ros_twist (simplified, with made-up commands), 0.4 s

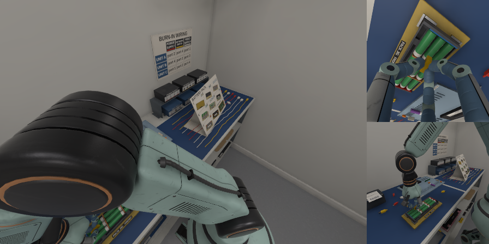R 307 336 81, 4 -14 -99, 100 7 3, 5, tips 0 -14 146, 6 6 145, -7 6 144. Base. Camera 26 149 680, 47 -53 -70, -75 -66 0

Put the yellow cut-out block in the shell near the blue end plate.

twist: {linear: {x: -0.060, y: 0.043, z: -0.059}, angular: {x: -0.04, y: -0.02, z: -0.10}}
gripper: {position: 0.000}
thumb: {thumb_x: 0.000, thumb_y: 0.000, thumb_z: 0.000}
index: {index_x: 0.000, index_y: 0.000, index_z: 0.000}
middle: {middle_x: 0.000, middle_y: 0.000, middle_z: 0.000}
cmd_vel: {linear: {x: 0.000, y: 0.000}, angular: {z: 0.000}}
